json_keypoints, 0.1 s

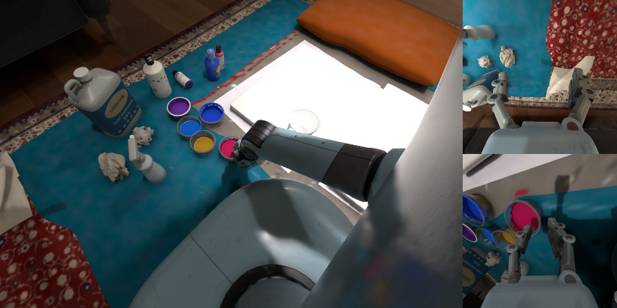R 305 -253 81, 30 -9 -95, -92 24 -31, 32. L 538 242 345, -5 0 -100, 0 100 0, 104. Head -46 65. Camera 144 -43 666, 29 -30 -91, -72 -70 0
{"right": {"points": [269.8, -242.2, 195.6, 329.0, -258.7, 89.4, 281.5, -246.5, 73.5]}, "left": {"points": [543.5, 241.2, 464.4, 537.7, 303.7, 344.8, 537.7, 179.7, 344.3]}, "head": [-0.801, 1.139]}

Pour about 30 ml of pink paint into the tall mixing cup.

{"right": {"points": [276.5, -243.7, 178.5, 335.6, -260.2, 72.2, 288.0, -248.1, 56.3]}, "left": {"points": [543.6, 241.1, 464.3, 537.8, 303.6, 344.7, 537.8, 179.6, 344.2]}, "head": [-0.802, 1.139]}
